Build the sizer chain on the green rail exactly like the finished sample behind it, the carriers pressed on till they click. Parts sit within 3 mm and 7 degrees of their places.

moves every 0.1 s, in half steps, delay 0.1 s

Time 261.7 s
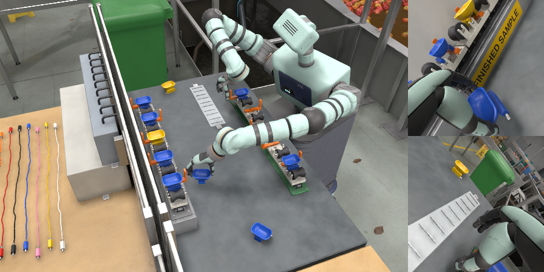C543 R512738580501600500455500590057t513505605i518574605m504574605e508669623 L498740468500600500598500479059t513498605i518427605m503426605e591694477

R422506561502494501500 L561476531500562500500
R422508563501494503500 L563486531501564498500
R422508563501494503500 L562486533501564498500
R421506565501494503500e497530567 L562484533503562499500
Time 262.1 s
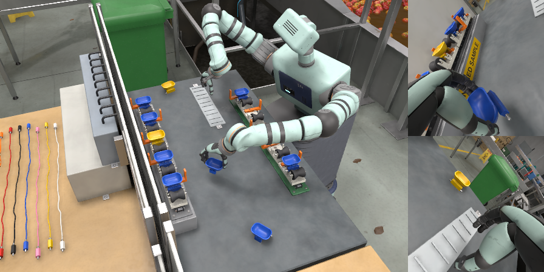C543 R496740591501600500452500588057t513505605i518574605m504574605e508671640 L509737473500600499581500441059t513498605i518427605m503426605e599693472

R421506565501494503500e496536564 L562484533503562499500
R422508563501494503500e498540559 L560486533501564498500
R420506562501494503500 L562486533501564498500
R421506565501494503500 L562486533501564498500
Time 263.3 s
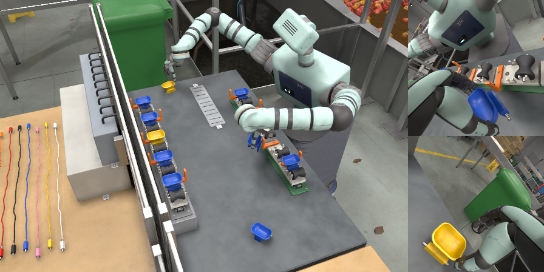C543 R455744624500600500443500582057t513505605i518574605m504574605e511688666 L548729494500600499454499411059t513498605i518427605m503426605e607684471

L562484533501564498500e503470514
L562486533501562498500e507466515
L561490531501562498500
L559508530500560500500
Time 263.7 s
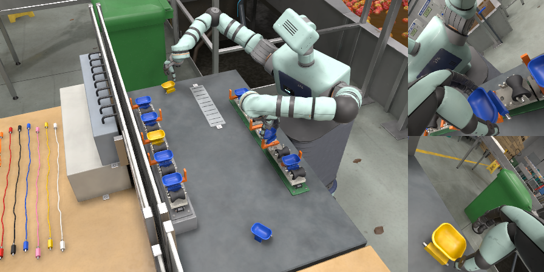C543 R455744624500600500443500582057t513505605i518574605m504574605e511688666 L561726501500600500419500442059t513498605i518427605m503426605e610677474

L552530525500554500500
L533544514501532498500
L513546505501512498500
L504528501
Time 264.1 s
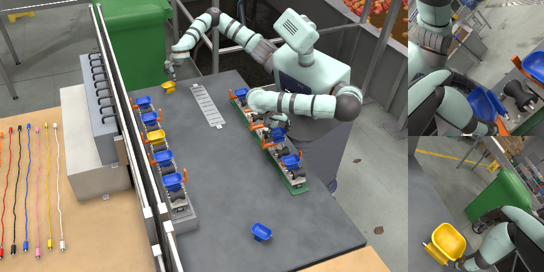C543 R455744624500600500443500582057t513505605i518574605m504574605e511688666 L568735505500600500406500465057t513496605i518427605m503427605e611679472

hold
L504498501
hold
hold
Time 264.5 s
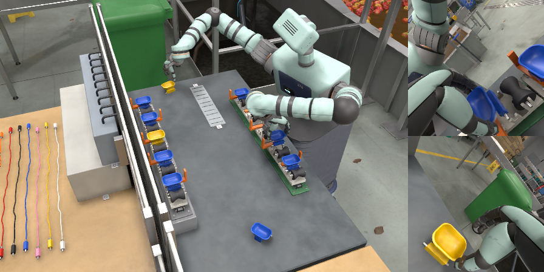C543 R455744624500600500443500582057t513505605i518574605m504574605e511688666 L568736505500600500406500465057t513496605i518427605m503427605e610679472

hold
R503496499 L501498498
R503494497 L501498496
L503498497
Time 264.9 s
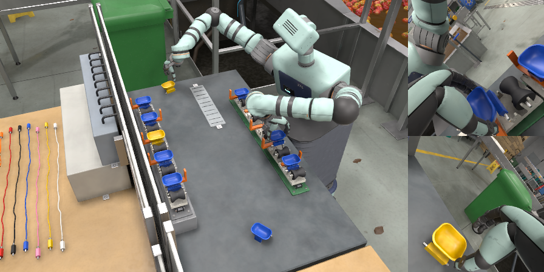C543 R455744623500600500443500582057t513505605i518574605m504574605e510688666 L568736504500600500406500465057t513496605i518427605m503427605e610680472

hold
R504496499
hold
R499500497 L501502498502500494500
R485512488502504501500 L498510495511500483500
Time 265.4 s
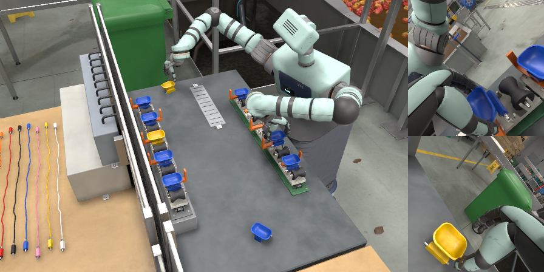C543 R455745623500600500444500583057t513505605i518574605m504574605e510687665 L568737504504600502406504465057t513496605i518427605m503427605e609680472

R478526484 L494516494513498477500
R487534489500502500500 L492512493507500486500
R499532497 L497506497501500498500t499481499m501507499
R506522502 L506504502497500508500
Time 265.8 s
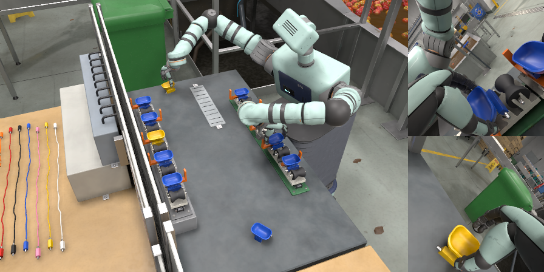C543 R452753621500600501445500584057t513505605i518574605m504574605e507688660 L566740503512599506407513465057t513496605i518427605m504426605e605682474

R506510502 L510506502495500513500
L512508502495500515500
L512506502495500513500
L508504503499500508500t503482499i499512499m500508499
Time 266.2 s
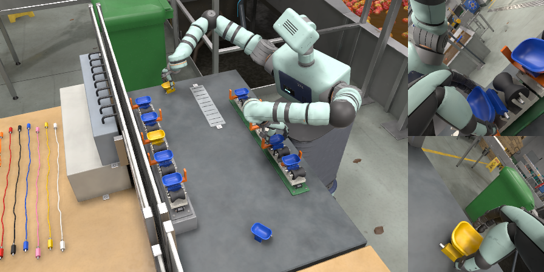C543 R452754621500600500445500584057t513505605i518574605m504574605e507688660 L567741503503600502406503465056t511496605i518428605m504426605e609682471

hold
L504502499
L504500499500500500500
hold
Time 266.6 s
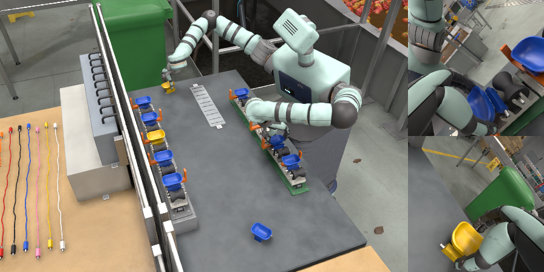C543 R452754621500600500445500584057t513505605i518574605m504574605e507688660 L568742504502600502406502465056t512496604i517428605m504427605e609683471

R503496499
L503498499
L502492501
L502482501
L502474501
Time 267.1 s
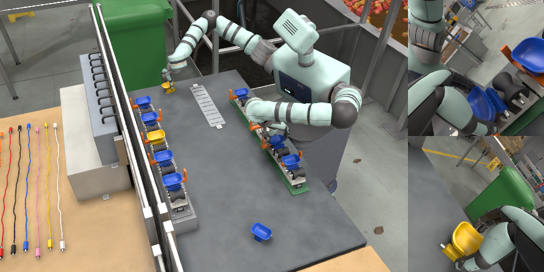C543 R452754621500600500445500584057t513505605i518574605m504574605e506689660 L568740504502600502406502465056t513496604i517428605m504427605e609682471

L504474501
L504484501
hold
hold
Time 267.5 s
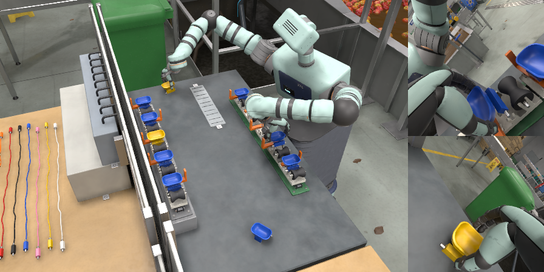C543 R452754621500600500445500584057t513505605i518574605m504574605e507688660 L568737504502600502406502465056t513496604i517428605m504427605e610680472

L503500497509500503500
L505502498519500507500
L506502496523500506500
L504502495523502506500
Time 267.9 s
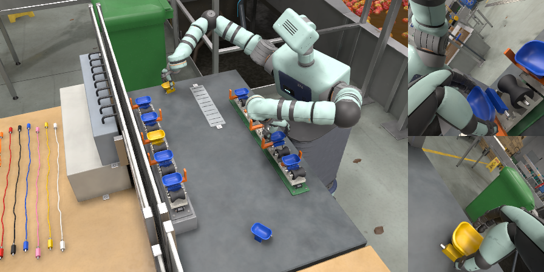C543 R452754621500600500445500584057t513505605i518574605m504574605e507688660 L568737504498599514406503465056t513496604i517428605m504427605e613683469

L503502497513502505500
hold
hold
hold
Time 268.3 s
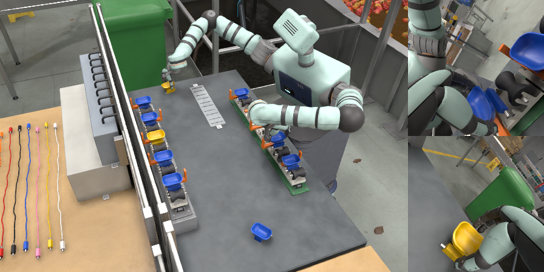C543 R452754621500600500445500584057t513505605i518574605m504574605e507688660 L568738503496598520406503466056t513496604i517428605m504427605e614684468

hold
L504496501
hold
L504498501
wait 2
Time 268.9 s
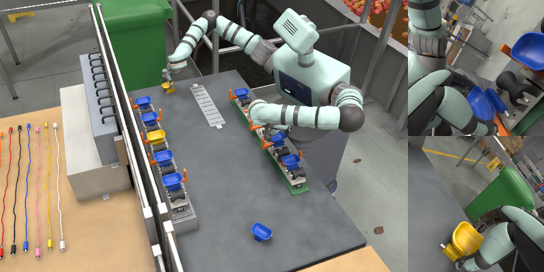C543 R452754621500600500445500584057t513505605i518574605m504574605e506688660 L568738504496598520406503466056t513496604i517428605m504427605e614684468

L500506500507500488500
L496514499511500476500
L494514498508500484500
L496508499
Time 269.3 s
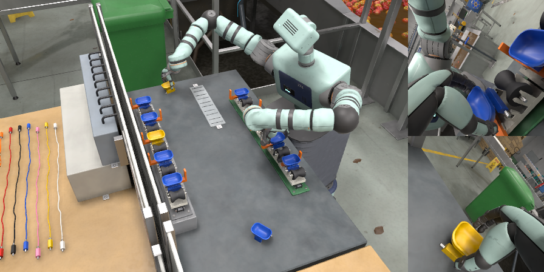C543 R452754621500600500445500584057t513505605i518574605m504574605e506689660 L567741503508597525407516467056t513496604i517428605m504427605e609686469

L502504501498500506500
L506506502496500511500
L508506501495500515500
L510504502494500517500
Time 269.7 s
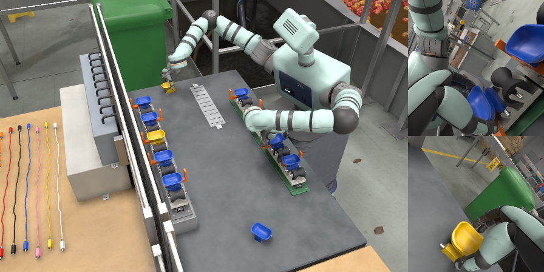C543 R452754621500600500445500584057t513505605i518574605m504574605e506688660 L568742504499598522406507466056t513495604i517428605m504427605e612687468

L509502503
L506502502499500504500
hold
hold
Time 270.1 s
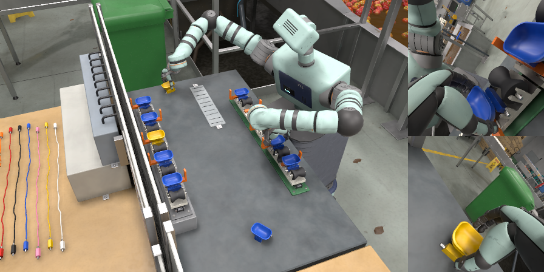C543 R452754621500600500445500584057t513505605i518574605m504574605e506688660 L568743504496598521406504466056t513495604i517428605m504427605e614687467

Rt500501500i500497500m500497500 L502496501t501487500i499509500m500506499
Rt500503500i500495500m500495500 Lt500496500i500503500m500502500
R502496501i500495500 L504496501t500501500i500499500m500499500
Rt500503500i500495500m500495500 Lt500501500i500499500m500499500
Rt500503500i500495500m500495500 Lt500501500i500498500m500498500
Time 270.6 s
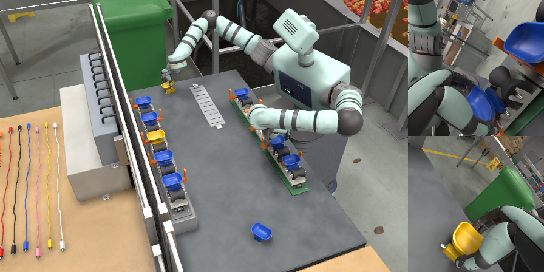C543 R452754621500600500445500584049t513507605i518569605m504569606e506689660 L568743504496598521406504466059t513498604i517426605m504425605e614687467

Rt500503500i500495500m500495500 L503492499t500502500i500498500m500497500
Rt500503500i500495500m500495500 L501474496500502500500t500505500i500493500m500494500
Rt500504500i500495500m500494500 L500456489500508500500t500506500i500493500m500494500
Rt500499500i501500500m500494500 L494460464498528499500t499504500e482462525
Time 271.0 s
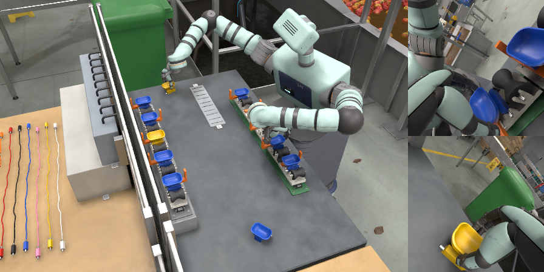C543 R452754621500600500445500584042t513509605i518563605m504563606e506689660 L568738503497598521405504469070t513502604i517420605m504420605e614684468

Rt500503500i500498500m500499500 L488476438496548499500e467452539
Rt500512499i500494499m500498499 L484490428495558496500e462460541
R503492499t501521497i499488498m500495498 L482500425494560498500e462466541
R505468498t501521496i499488497m500493497 L484506426494558500500
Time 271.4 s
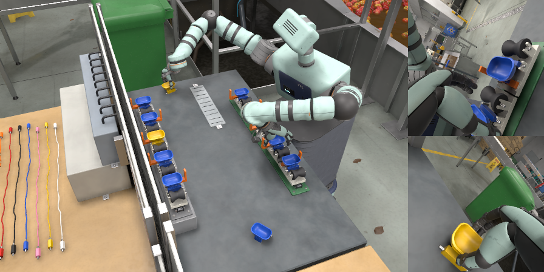C543 R452754621500600500445500584039t513511605i518562605m504563606e506689660 L564735488506598518400505508073t513504604i517418605m504418605e608675476

R513442494t501522495i499485496m500490497 L486506427494558500500
R537434475500502500500t501521496 L487506425492560499500
R559438454500504500500i500485497 L485506424491560501500
R574456437500506500500i500486497 L485506424493560502500
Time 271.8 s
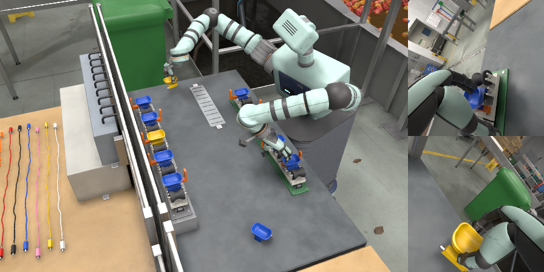C543 R458741615500600500446500584038t513511604i517561605m504562605e508685660 L561737472513599509413507549073t513504604i517418605m504418605e605671481

R582474432500506500500e494466453 L485506424493560502500
R585484431501506498500 L487508425493560502500
R587484432501506498500 L486508427494560504500
R587484430501506498500 L486506427494560504500
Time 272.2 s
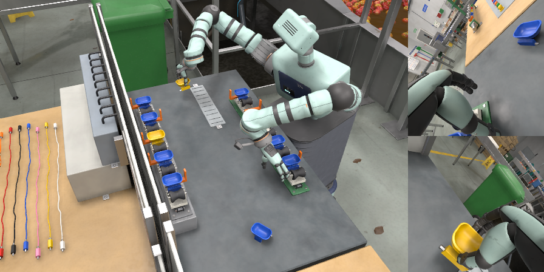C543 R476737600499600500450499587038t513511605i518561605m504562605e507678650 L557739455514599500443508582073t513504604i517418605m504418605e608672478

R587484430501506498500 L487506425494560504500
R587486431499506497500 L487508425495560507500
R587486431499506497500 L487508425495558507500
R587486430501506498500 L486506427495558507500
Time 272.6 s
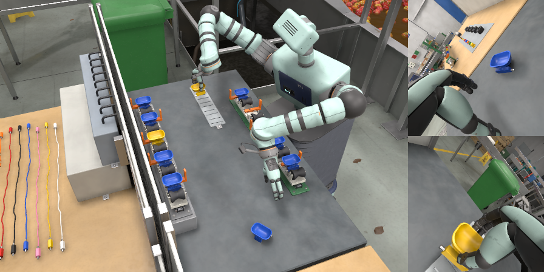C543 R497734583499600500454499589038t513511605i518561605m504562605e506673636 L553741436508599491488510599073t513504604i517418605m504418605e617675472

R585486429501506498500 L486506427495560507500
R585486431498506499500 L487508425497560508500
R587486431498506499500 L487508425497560508500
R587486431499506497500 L486506427499560508500
